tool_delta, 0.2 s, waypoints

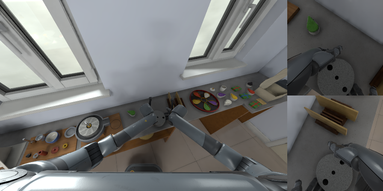R 146 700 388, -75 62 24, 66 70 25, 12, tips 71 87 86, 30 110 119, 6 122 123, -19 117 117. L 94 703 391, 76 63 19, 65 -71 -26, 12, tips 71 -87 86, 29 -109 119, 6 -122 124, -19 -116 117. Base. Head 0 50. Camera 781, 0 77 64, 100 0 0

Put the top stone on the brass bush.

R499490513508502501488t500500500i500498501m500481506r502479507 L499511511493501499488t500500500i500501500m500519506r502521507 B500500500 E501500
